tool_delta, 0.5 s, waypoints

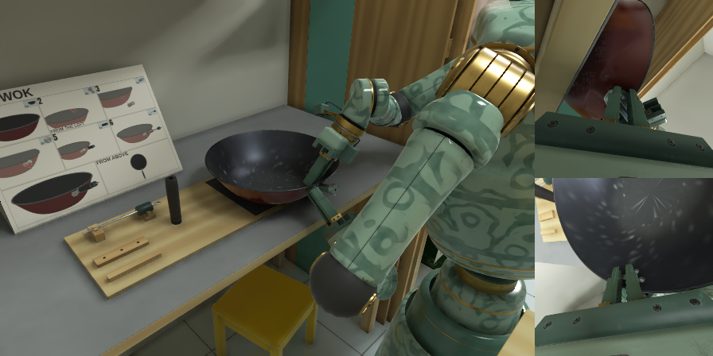R 99 439 750, -51 85 -12, 51 42 75, 8. L 106 463 728, -55 -56 61, 6 -76 -65, 12. Base. Camera 537, 0 50 87, 100 -1 0

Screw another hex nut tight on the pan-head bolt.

R500499500500500499498 L500502500500500554488 B500500500
